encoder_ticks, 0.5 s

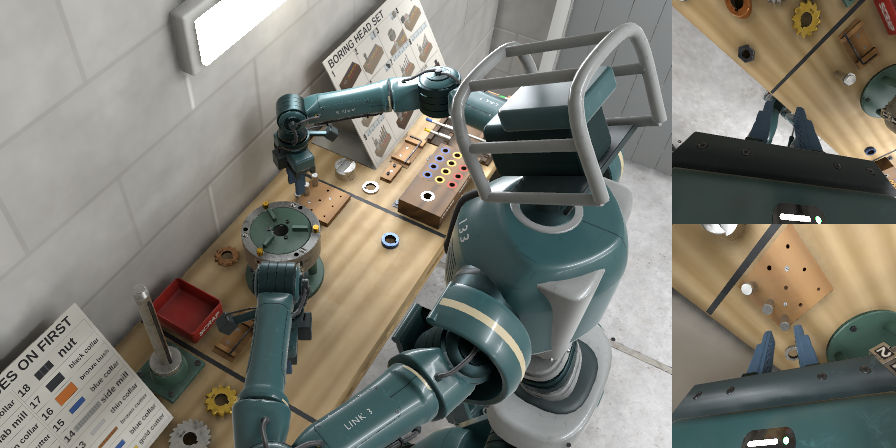R joints 80 22 -90 59 -97 82 -22, 589 -162 82, 0 -1 -100, -87 50 -1, 28. L joints 118 73 -115 136 -83 86 92, 313 270 199, 0 0 -100, 52 -85 0, 30. Torso joints 389. Base. Camera -70 725 1219, 35 -55 -76, -85 -53 0
2959,2298,1026,2722,950,2984,1792,28,3392,2881,739,3593,1101,3023,3097,30,389,0,0,2048

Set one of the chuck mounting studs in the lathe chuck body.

2932,2292,1017,2708,938,2954,1789,28,3392,2881,739,3593,1101,3023,3097,30,389,0,0,2048
